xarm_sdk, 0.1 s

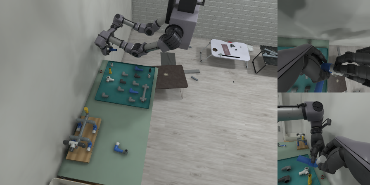R 596 -5 287, -24 60 -76, 60 71 37, 20, tips 15 27 124, 22 63 125, 5 62 125, -12 43 56, -28 40 50. L 585 32 246, -46 -72 -51, -54 -23 81, 27, tips 15 -23 124, 22 -65 125, 5 -66 125, -12 -42 56, -28 -40 52. Base. Camera 4 1230 1428, 13 -56 -82, -96 -27 3
right.set_servo_cartesian([595.5, -5.2, 287.1, 153.7, -32.2, 154.6])
right.set_gripper_position(180)
right.move_thumb(14.6, 27.1, 124.4)
right.move_index(21.8, 62.7, 125.3)
right.move_middle(5.0, 62.1, 125.1)
right.move_ring(-11.7, 42.6, 55.7)
right.move_little(-27.8, 40.4, 50.5)
left.set_servo_cartesian([585.4, 32.0, 246.3, 122.3, -16.7, -43.0])
left.set_gripper_position(243)
left.move_thumb(14.7, -23.5, 124.1)
left.move_index(22.1, -65.4, 125.3)
left.move_middle(5.0, -66.5, 125.1)
left.move_ring(-11.7, -42.0, 56.1)
left.move_little(-27.6, -39.7, 51.8)
base.move(0.0, 0.0, 0.0)

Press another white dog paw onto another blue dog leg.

right.set_servo_cartesian([593.7, -1.1, 281.1, 153.7, -32.3, 154.5])
right.set_gripper_position(48)
right.move_thumb(16.8, 46.7, 119.1)
right.move_index(20.9, 51.3, 121.5)
right.move_middle(5.0, 52.0, 121.0)
right.move_ring(-11.6, 42.2, 56.1)
right.move_little(-27.4, 39.6, 51.1)
left.set_servo_cartesian([585.1, 32.0, 246.2, 122.3, -16.7, -43.0])
left.set_gripper_position(113)
left.move_thumb(16.8, -43.2, 119.1)
left.move_index(21.1, -55.2, 122.2)
left.move_middle(5.0, -56.7, 121.7)
left.move_ring(-11.5, -41.6, 56.7)
left.move_little(-27.3, -39.4, 52.5)
base.move(-0.1, 0.1, 0.0)
